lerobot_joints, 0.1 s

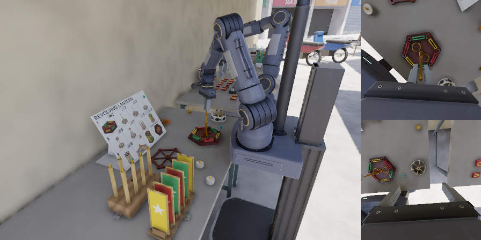R joints 11 -3 -1 105 -20 75 -7, 341 -352 1147, 0 0 -100, 0 -100 0, 110. L joints -47 40 -4 105 -16 51 104, 349 -57 1011, 0 0 -100, 75 -66 0, 15. Torso joints 585. Base. Camera 8 988 1460, 40 -81 -43, -90 -43 -2
{"right_j1.pos": 10.9, "right_j2.pos": -3.2, "right_j3.pos": -1.1, "right_j4.pos": 105.3, "right_j5.pos": -20.4, "right_j6.pos": 74.6, "right_j7.pos": -7.0, "right_grip.pos": 100, "left_j1.pos": -46.7, "left_j2.pos": 40.1, "left_j3.pos": -3.7, "left_j4.pos": 104.5, "left_j5.pos": -15.7, "left_j6.pos": 50.5, "left_j7.pos": 103.7, "left_grip.pos": 14, "t1.pos": 584.8, "forward.pos": 0.0, "left.pos": 0.0, "turn_left.pos": 0.0}

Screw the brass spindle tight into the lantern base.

{"right_j1.pos": 10.9, "right_j2.pos": -3.2, "right_j3.pos": -1.1, "right_j4.pos": 105.3, "right_j5.pos": -20.4, "right_j6.pos": 74.6, "right_j7.pos": -7.0, "right_grip.pos": 100, "left_j1.pos": -52.1, "left_j2.pos": 40.7, "left_j3.pos": -10.9, "left_j4.pos": 104.5, "left_j5.pos": -9.8, "left_j6.pos": 49.7, "left_j7.pos": 125.8, "left_grip.pos": 14, "t1.pos": 584.8, "forward.pos": 0.1, "left.pos": -0.1, "turn_left.pos": 0.0}
